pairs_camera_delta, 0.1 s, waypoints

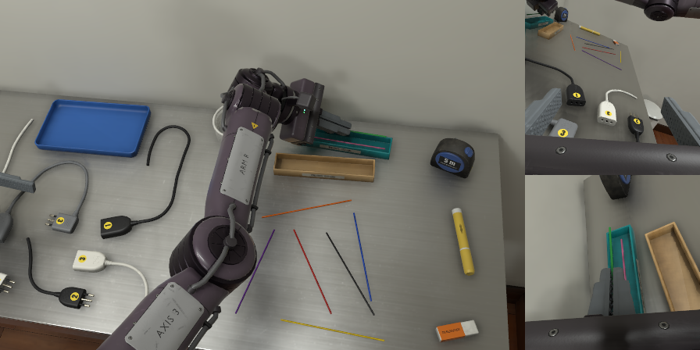R 152 -89 1078, 84 26 47, -21 97 -16, 1. L -430 58 966, 97 21 -8, -20 62 -76, 110. Camera 916, -8 -55 -83

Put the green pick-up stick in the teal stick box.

R: position x=+4 y=+11 z=+16 rotation rx=-0.1 ry=-0.2 rz=-0.3 grip=-1 | L: position x=+0 y=+0 z=+0
